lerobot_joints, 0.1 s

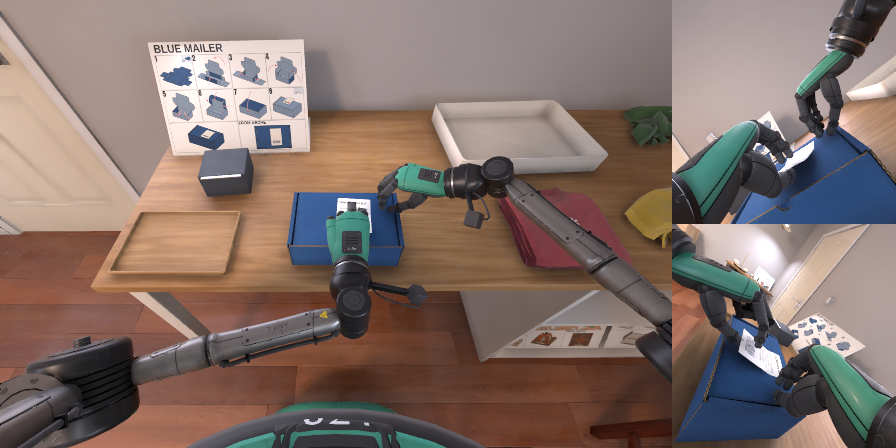R joints 35 39 -40 79 105 -51 -70, 532 -115 98, 15 41 -90, 33 84 43, 5, tips 15 37 124, 21 57 125, 4 57 126, -13 57 121, -28 59 110. L joints 30 19 -77 100 -52 -75 88, 472 -38 105, 71 2 -71, -71 1 -71, 13, tips 15 -33 124, 24 -61 126, 7 -61 125, -10 -42 58, -22 -40 52. Torso joints 316. Base. Head 0 49. Camera 101 0 585, 62 0 -79, 0 -100 0
{"right_j1.pos": 35.3, "right_j2.pos": 38.8, "right_j3.pos": -39.9, "right_j4.pos": 79.3, "right_j5.pos": 105.4, "right_j6.pos": -50.9, "right_j7.pos": -69.6, "right_grip.pos": 5, "right_thumb_x.pos": 15.3, "right_thumb_y.pos": 37.1, "right_thumb_z.pos": 124.0, "right_index_x.pos": 20.8, "right_index_y.pos": 56.9, "right_index_z.pos": 125.1, "right_middle_x.pos": 4.0, "right_middle_y.pos": 57.2, "right_middle_z.pos": 125.6, "right_ring_x.pos": -12.6, "right_ring_y.pos": 57.5, "right_ring_z.pos": 121.4, "right_little_x.pos": -27.9, "right_little_y.pos": 59.3, "right_little_z.pos": 109.6, "left_j1.pos": 29.9, "left_j2.pos": 18.5, "left_j3.pos": -76.9, "left_j4.pos": 99.9, "left_j5.pos": -52.0, "left_j6.pos": -75.1, "left_j7.pos": 88.3, "left_grip.pos": 14, "left_thumb_x.pos": 15.1, "left_thumb_y.pos": -32.5, "left_thumb_z.pos": 123.7, "left_index_x.pos": 24.0, "left_index_y.pos": -60.9, "left_index_z.pos": 125.6, "left_middle_x.pos": 6.5, "left_middle_y.pos": -60.7, "left_middle_z.pos": 125.0, "left_ring_x.pos": -9.8, "left_ring_y.pos": -41.7, "left_ring_z.pos": 57.9, "left_little_x.pos": -21.9, "left_little_y.pos": -40.4, "left_little_z.pos": 52.1, "t1.pos": 315.6, "forward.pos": 0.0, "left.pos": 0.0, "turn_left.pos": 0.0, "pan.pos": 0.0, "tilt.pos": 48.8}

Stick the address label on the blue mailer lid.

{"right_j1.pos": 35.1, "right_j2.pos": 38.5, "right_j3.pos": -40.0, "right_j4.pos": 78.4, "right_j5.pos": 105.4, "right_j6.pos": -51.1, "right_j7.pos": -70.4, "right_grip.pos": 21, "right_thumb_x.pos": 13.2, "right_thumb_y.pos": 21.7, "right_thumb_z.pos": 126.6, "right_index_x.pos": 20.8, "right_index_y.pos": 57.4, "right_index_z.pos": 125.5, "right_middle_x.pos": 4.2, "right_middle_y.pos": 57.6, "right_middle_z.pos": 125.1, "right_ring_x.pos": -12.6, "right_ring_y.pos": 57.9, "right_ring_z.pos": 121.4, "right_little_x.pos": -27.8, "right_little_y.pos": 59.3, "right_little_z.pos": 109.6, "left_j1.pos": 29.9, "left_j2.pos": 18.4, "left_j3.pos": -76.9, "left_j4.pos": 99.9, "left_j5.pos": -51.8, "left_j6.pos": -75.0, "left_j7.pos": 88.2, "left_grip.pos": 32, "left_thumb_x.pos": 15.1, "left_thumb_y.pos": -18.5, "left_thumb_z.pos": 123.7, "left_index_x.pos": 24.0, "left_index_y.pos": -65.7, "left_index_z.pos": 125.7, "left_middle_x.pos": 6.5, "left_middle_y.pos": -66.1, "left_middle_z.pos": 124.8, "left_ring_x.pos": -9.8, "left_ring_y.pos": -40.7, "left_ring_z.pos": 63.9, "left_little_x.pos": -21.7, "left_little_y.pos": -39.5, "left_little_z.pos": 55.7, "t1.pos": 315.4, "forward.pos": 0.1, "left.pos": 0.0, "turn_left.pos": 0.0, "pan.pos": -0.1, "tilt.pos": 48.7}
